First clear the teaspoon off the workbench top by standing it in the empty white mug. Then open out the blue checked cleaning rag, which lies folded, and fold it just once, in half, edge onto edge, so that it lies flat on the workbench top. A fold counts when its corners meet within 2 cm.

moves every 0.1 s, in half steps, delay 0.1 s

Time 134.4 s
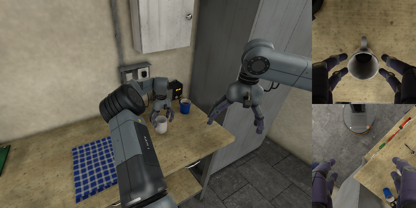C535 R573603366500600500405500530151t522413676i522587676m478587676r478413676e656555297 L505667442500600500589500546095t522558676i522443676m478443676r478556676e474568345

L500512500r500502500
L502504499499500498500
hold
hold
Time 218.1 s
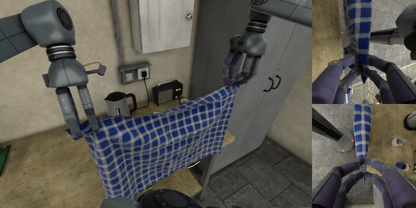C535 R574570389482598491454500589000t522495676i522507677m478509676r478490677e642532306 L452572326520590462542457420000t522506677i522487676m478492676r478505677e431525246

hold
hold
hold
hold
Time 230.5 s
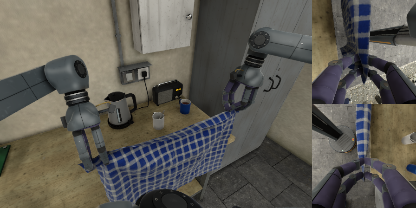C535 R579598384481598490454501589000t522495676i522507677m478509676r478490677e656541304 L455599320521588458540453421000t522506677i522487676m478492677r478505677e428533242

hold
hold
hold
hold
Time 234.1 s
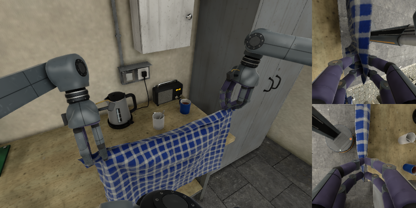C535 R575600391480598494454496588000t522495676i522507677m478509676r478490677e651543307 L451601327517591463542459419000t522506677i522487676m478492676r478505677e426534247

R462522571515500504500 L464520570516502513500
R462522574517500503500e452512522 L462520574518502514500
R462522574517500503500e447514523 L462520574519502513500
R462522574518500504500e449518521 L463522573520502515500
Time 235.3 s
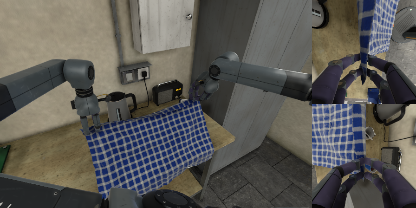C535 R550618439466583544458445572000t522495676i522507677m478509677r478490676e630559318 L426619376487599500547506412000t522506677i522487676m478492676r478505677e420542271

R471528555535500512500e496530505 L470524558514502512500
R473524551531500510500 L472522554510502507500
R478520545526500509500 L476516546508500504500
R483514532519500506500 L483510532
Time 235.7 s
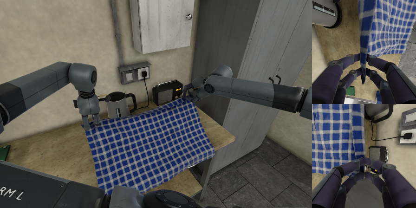C535 R544624451461569560462428558000t522495676i522507677m478509677r478490676e627565320 L419624388481598507546515412000t522506677i522487676m478492676r478506677e419547279

R490508517513500505500 L489504520504500502500
R497502507 L496500508
R503500500504500502500
hold
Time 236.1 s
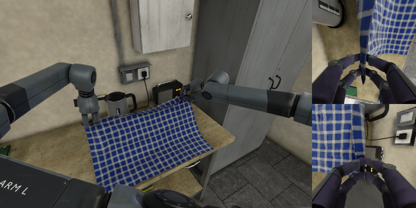C535 R542624454459565565464424554000t522495676i522507677m478509677r478491676e626568320 L418625391480598509546517413000t522506677i522487676m478492676r478506677e419548281

hold
hold
hold
hold
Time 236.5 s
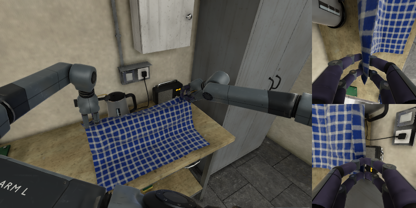C535 R542625454459564565464424554000t522495676i522507677m478509677r478491676e626568320 L418625391480598509546517413000t522506677i522487676m478492676r478506677e419548281

R502498499
hold
hold
hold
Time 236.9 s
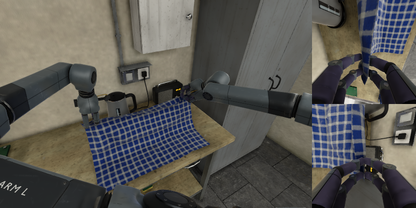C535 R542625454459564565464424554000t522495676i522507677m478509677r478491676e626568320 L418625391480598509546517413000t522506677i522487676m478492676r478506677e419548280

hold
hold
hold
hold
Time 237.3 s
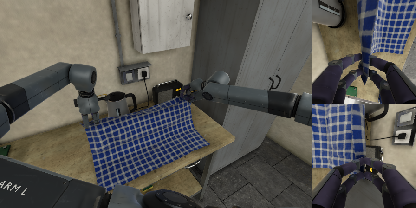C535 R542625454459564565464424554000t522495676i522507677m478509677r478491676e626568320 L418625391480598509546517413000t522506677i522487676m478492676r478506677e419548280

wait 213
R502502499
R500512497499500498500 L499504498501500502500
R499526496497500500500 L499510498
R501540494496500501500 L498520494502500503500
R503548493494500499500e491514501 L499530491503500505500
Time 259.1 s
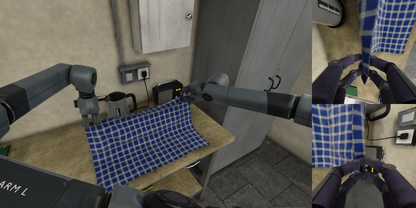C535 R542628453459565564464424555000t522495676i522507677m478509677r478491676e626569320 L418626391480597509546518413000t522506677i522487676m478492676r478506677e419548280

R505550487490500497500 L500540483503500505500
R509548479487500495500 L503546476506500505500
R512542472481500494500 L508544470506500505500
R517536468478500493500 L515540465506498505500
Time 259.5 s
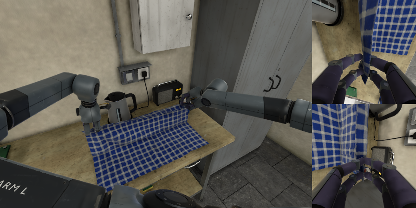C535 R544640450461572558462431561000t522495676i522507677m478509677r478490676e625573320 L418636387475596513545523414000t522506677i522487676m478492676r478506677e419544276

R517536466478500493500 L518540463508498504500
R518538467477500492500 L518538463508500504500
R518538467477500492500 L518538463506500505500
R518536467478500493500 L518540463506500505500
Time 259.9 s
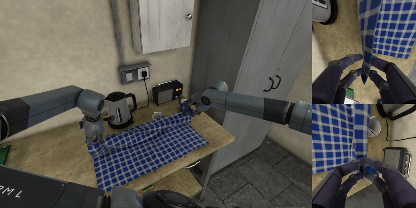C535 R547648443465581546459442571000t522495676i522507677m478509677r478490676e624574320 L421644380472594517544529415000t522506677i522487676m478492676r478506677e420541272

R518536467480500492500e491504501 L518540463508500504500
R518536467481500494500e493500500 L519538464507500503500
R518536467481500494500e491510501 L519536464507500503500
R517536468483500493500e491516501 L519536464508500504500
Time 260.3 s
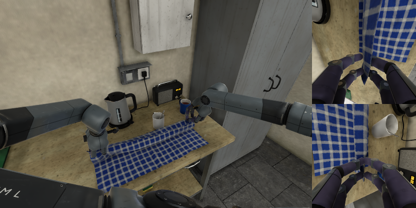C535 R552657434469590532457457579000t522495676i522507677m478509677r478490676e623576320 L425654371468592523543535417000t522506677i522487676m478492676r478506677e422537269

R513532474485500496500e491512501 L517532468505500504500
R512524479488500496500 L511526475504500502500
R510520483490500497500 L509520481504500502500
R505512489493500497500 L505514487
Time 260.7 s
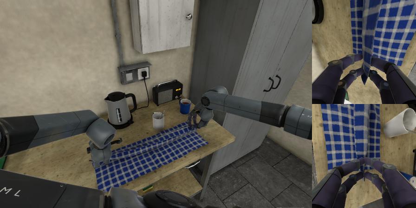C535 R554664429472593523455467583000t522495676i522507677m478509677r478490676e622578320 L428660366467590527542540419000t522506677i522487676m478492676r478506677e422536268

R504506495 L503506493
hold
hold
hold
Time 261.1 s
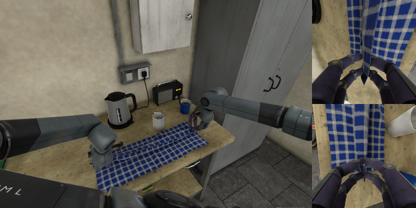C535 R555666427473594520455470584000t522495676i522507677m478509677r478490676e621579320 L429662364466590527542541419000t522506677i522487676m478492676r478506677e422536268

hold
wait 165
L504506492503500500500
R500502497 L508514484
R502504496498500501500 L513522476504500502500
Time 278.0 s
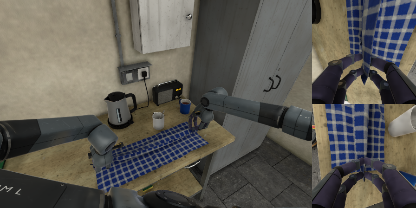C535 R555666427473594520455470584000t522495676i522507677m478509677r478490676e621579320 L429663363466590528542541419000t522506677i522487676m478492676r478506677e422536268

R504506495496500501500 L515528472504500502500
R507510490494500502500 L516530471504500502500
R510518486490500503500 L515530470504500502500
R513524484488500501500 L517530468504498502500
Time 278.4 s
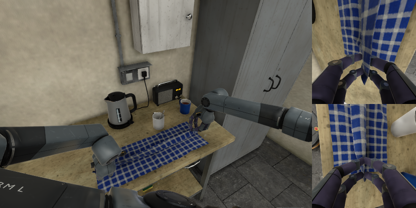C535 R556668425472595516455472585000t522495676i522507677m478509677r478490676e622580320 L432669357465588531541544420000t522506677i522487676m478492676r478506677e422536269

R511524480490498500500 L517528468504500502500e494514499
R510522483493500497500 L514528468
R508518484494500495500 L514528471501500502500
R505512489 L513526474
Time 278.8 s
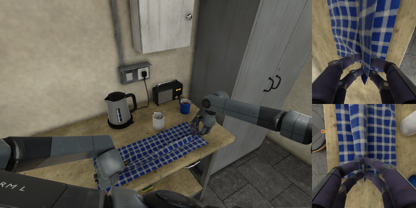C535 R558673421473596509455479587000t522495676i522507677m478509677r478490677e621583320 L436675350464587533541547421000t522506677i522487676m478493676r478506677e421538269

R502506496 L512520479
R503504498499502498500 L508514484
L506508488
L503504493503500500500
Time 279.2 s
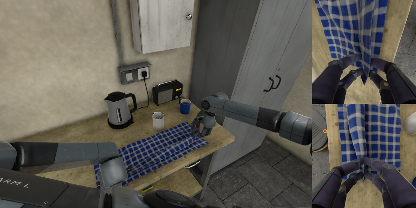C535 R559674420475596508455481587000t522495676i522507677m478509676r478490677e620583320 L438680346463587533541547422000t522506677i522487676m478493676r478506677e421540271

R499500498
L500500500500500500500
hold
hold
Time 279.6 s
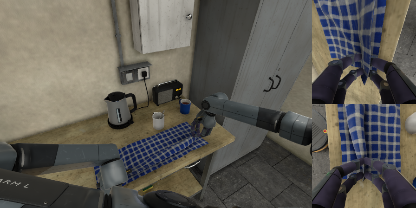C535 R559675420475596508455481587000t522495676i522507677m478509676r478490677e620584320 L438680346463587533541547422000t522506677i522487676m478493676r478506677e420540271

L500498500
hold
R500498500 L498496504
R500496503501498502500 L492490516499500498500
R497488510502498503500 L486480529496500498500
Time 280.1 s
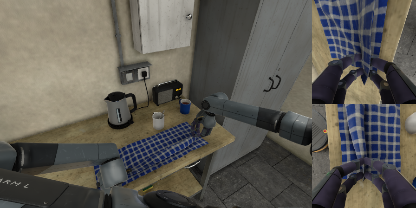C535 R559674420475596508455481587000t522495676i522507677m478509676r478490677e620584320 L438679346463587533541547422000t522506677i522487676m478493676r478506677e420540271

R491474521505500507500 L480470541496500498500
R483462532509500506500 L475462547495500496500
R481458536516500506500e503480500 L473458548492500496500
R480460531523500505500e527476503 L475456547492500496500
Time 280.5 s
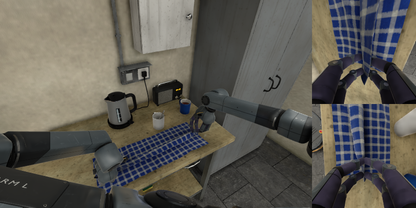C535 R556668426471595513455474586000t522495676i522507677m478509677r478490676e618583320 L433672356465589529542543420000t522506677i522487676m478492676r478506677e421538270

R486462529522500504500e527478500 L478454545492500496500e499500496
R485464528520500503500 L478450545492500496500e498504497
R485464530520502503500 L478450545492500496500
R480462531520502503500 L476452546492500496500
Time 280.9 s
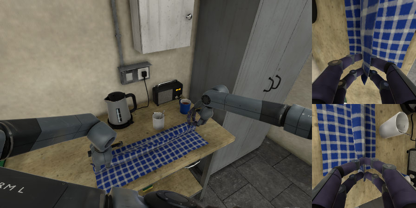C535 R552660433468591528456460580000t522495676i522507677m478509677r478490676e622578320 L428662366468592523543536417000t522506677i522487676m478492676r478506677e422537270

R479458537524500503500 L476454546492500496500
R479454539526500506500 L476452546492500496500
R482456537526500509500 L476452546494500495500
R483460534526500509500 L478452548494500495500
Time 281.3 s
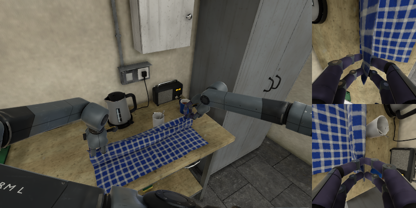C535 R547650442465583544458445572000t522495676i522507677m478509677r478490676e623575320 L423651376472594517544529415000t522506677i522487676m478492676r478506677e421540272

R483462534525500507500e503488500 L476452546495500496500
R483466532522500507500 L478456542495500496500
R485470528517500507500 L482462537495500496500
R491478521515500507500 L485468530496500498500
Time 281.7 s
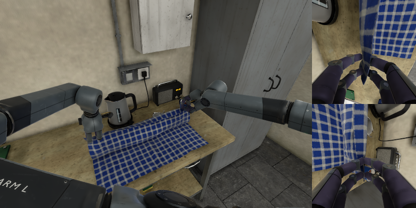C535 R543641450461572558462430561000t522495676i522507677m478509677r478490676e624573320 L417640387476596512545522414000t522506677i522487676m478492676r478506677e419545278

R493484515512500504500 L491478521497500500500
R496490508508500501500 L495486513
L497492507500500500500
L498496501
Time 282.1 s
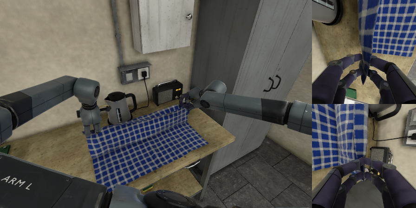C535 R542638453460567562463426556000t522495676i522507677m478508676r478490676e624573320 L416637390477597511546521413000t522506677i522487676m478492676r478506677e419547281

hold
hold
R503500500
hold
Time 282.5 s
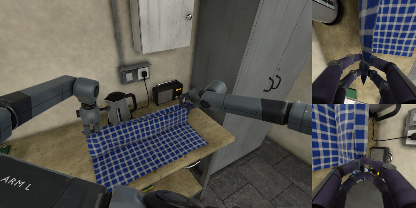C535 R542638453460567562463426556000t522495676i522507677m478508676r478490676e624573320 L416637390477597511546521413000t522506677i522487676m478492676r478506677e419547281

hold
hold
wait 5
R506508491494500499500 L505506489501500502500
R509516481488500496500 L509516479504500502500
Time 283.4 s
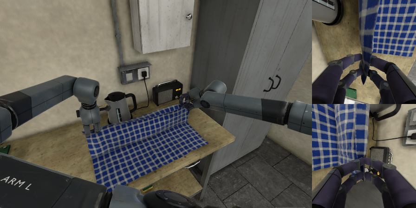C535 R542638453460568562463426556000t522495676i522507677m478508676r478490676e624573320 L416637390476597511546521414000t522506677i522487676m478492676r478506677e419547281

R515526472482502496500 L516524467505500504500
R519532464478502493500 L520528459506500505500
R522536462477500492500 L520532456506500505500e504482470
R519534464475500493500 L522532458505500504500
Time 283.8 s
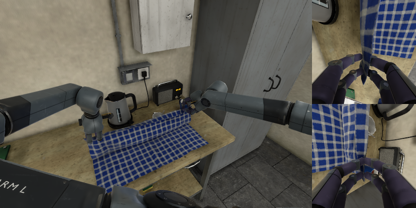C535 R546646445464578550460438568000t522495676i522507677m478508676r478490676e625574320 L420644381472595516544527415000t522506677i522487676m478492676r478506677e420542274

R517536466475500493500 L520534459507500503500
R517536466477500492500e488500501 L520536459508500504500
R517536466477500492500 L519538462506500505500
R518536467478500493500 L519540462506500505500
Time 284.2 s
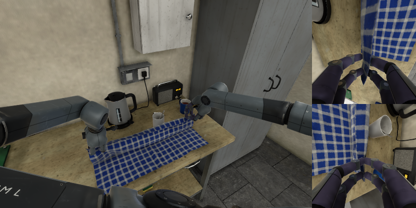C535 R550654437468588535457453577000t522495676i522507677m478508676r478490676e623575320 L424652373469593521543533416000t522506677i522487676m478492676r478506677e421537270

R518538467481500494500 L519540462507500503500e504496488
R515534470481500494500 L519540464507500503500
R515532470481500494500 L518540463508500504500
R515532472482500496500 L518542463508500504500
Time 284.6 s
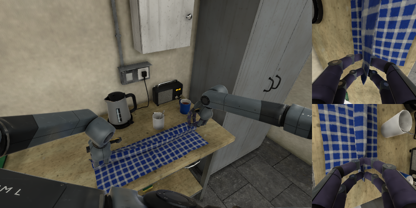C535 R554663429472593522456467583000t522495676i522507677m478508676r478490676e621578320 L428661365466590526542540418000t522506677i522487676m478492676r478506677e422536268

R514530475486500498500 L518542463507500503500
R512524482491500501500 L519542464504500502500
R511522485492500503500 L519540464505500504500
R512522482491500504500 L517540466505500504500
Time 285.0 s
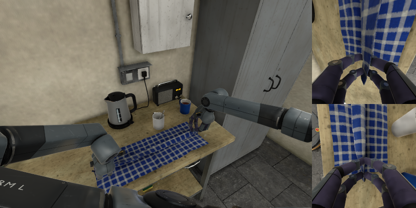C535 R557669425471595514456474586000t522495676i522507677m478508676r478490676e621581320 L432671357464588531541544420000t522506677i522487676m478492676r478506677e422537270

R510520483491500501500 L515536470504500502500
R507516485495500496500e494500502 L513532474e494518502
R504514488495500493500e493496500 L511524480501500502500e494516502
R505512489497500495500e494500502 L508518484
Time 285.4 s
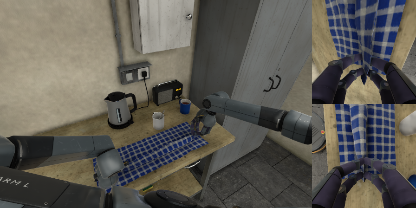C535 R558673421472596510455478587000t522495676i522507677m478508676r478490676e622583320 L434677352464587532541546421000t522506677i522487676m478493676r478506677e421539271

R504508492496500498500 L506512488
R505506497 L505508494
R503504498499500498500 L502504496
hold
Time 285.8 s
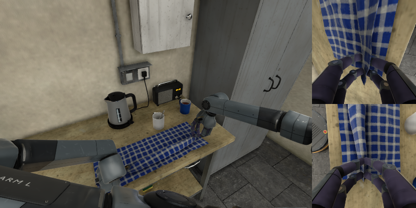C535 R559675420474596508455481587000t522495676i522507677m478508676r478490676e621583320 L436680349463587533540547421000t522506677i522487676m478493676r478506677e420541272

hold
hold
hold
L502498499t500468479i500546470m500544469r500455466
L502496499t500484489i500529484m500526484r500474482
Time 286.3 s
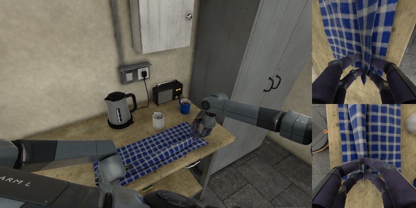C535 R559675420475596508455481587000t522495676i522507677m478508676r478490676e620583320 L436680349463587532540546421000t522506677i522487676m478493676r478506677e420541272

L500494497t500507497i500502496m500497496r500504495
L500494497t500519499i500487500m500482500r500519499
L503494498503500500500t500520500i500483500m500479501r500520499
L503494498502500499500i500484503m500481503r500518502
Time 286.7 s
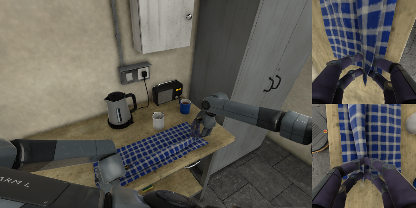C535 R559675420475596508455481587000t522495676i522507677m478508676r478490676e620583320 L436679349463587533540547422022t522522675i522480675m478481675r478519675e421540271

L505494489496500498500t500505501i500494501m500493501r500507501
L508492480492498496500t500499501r500501501
L513488466488498494500t500496499i500507498m500507498r500493498
L516480457483500490500t500490496i500516495m500516495r500484495
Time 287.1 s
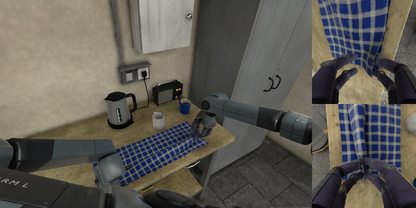C535 R559675420475596508455481587000t522495676i522507677m478508676r478490676e620583320 L438677344465590528542541420032t522526676i522475676m478474675r478526676e422536269

L513462456478500486500t500487496i500519494m500519494r500481494
L509442461474500481500t500493498i500510497m500510497r500490497e531444451
L504426475474502477500t500507503i500488504m500489504r500511504e526468425
L498416484475502476500e519486423
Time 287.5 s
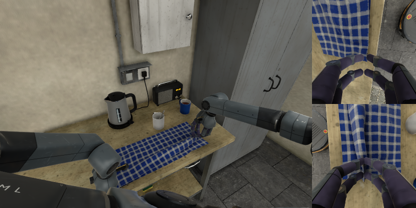C535 R559675420474596508455481587000t522495676i522507677m478508676r478490676e620583320 L440667336475596513546524414006t522515673i522490671m478490671r478510671e427528263

L495414493479502478500e516492437
L492414503484500482500e514496454
L493414510487500485500e508504460
R501500502 L492414513490500485500e495528462
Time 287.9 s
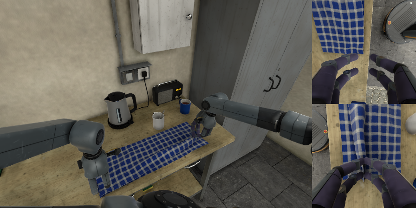C535 R559675420475596508455481587000t522495676i522507677m478508676r478490676e620583320 L439646335491600499547503412031t522525676i522475676m478475676r478525676e431525246

L490414514491500487500e483548466
L489416513491500487500e474564474
L489416513489500488500e475558489
L489418513490500490500e483534504
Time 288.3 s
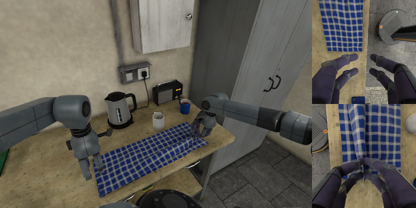C535 R559675420475596508455481587000t522495676i522507677m478508676r478490676e620583320 L438630337500600493547494412031t522525676i522475676m478475676r478525676e428534240

L492432513491500491500e484526509
L496452508494500495500e484530512
L498474504498500497500e490522510
hold
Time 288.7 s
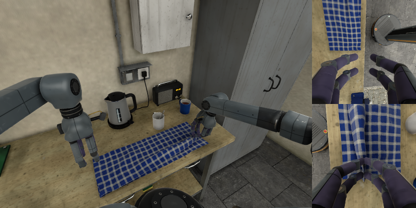C535 R559675420474596508455481587000t522495676i522507677m478508676r478490676e620583320 L437617339506599489546487412031t522525676i522475676m478475676r478525676e424541241

hold
hold
hold
hold
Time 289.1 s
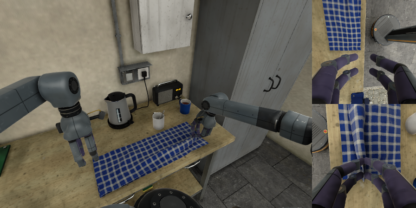C535 R559675420475596508455481587000t522495676i522507677m478508676r478490676e620583320 L436616339506599488546487412031t522525676i522475676m478475676r478525676e424542241

L500504500
R500498500e506504501 L500508500e498510501
Re508506501 L500514500e500518500
R500498500e508508501 L500518500e500520500
